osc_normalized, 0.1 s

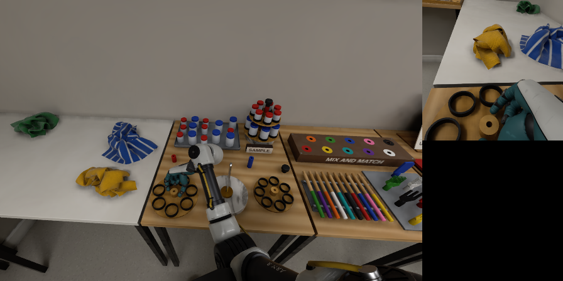R 491 -27 28, -34 37 -86, 73 69 0, 25, tips 15 19 124, 15 74 125, 6 44 75, -10 40 66, -22 40 59. Base. Head -20 39. Camera 100 -31 642, 69 -26 -68, -34 -94 2

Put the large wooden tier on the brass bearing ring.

[0.000, 0.000, 0.000, 0.000, 0.000, 0.000, 0.59, 0.000, 0.033, 0.000, 0.000, -0.025, 0.000, 0.000, 0.000, 0.000, 0.000, 0.000, 0.000, 0.000, 0.000, 0.000, 0.000, 0.000, 0.000, 0.000, 0.000]
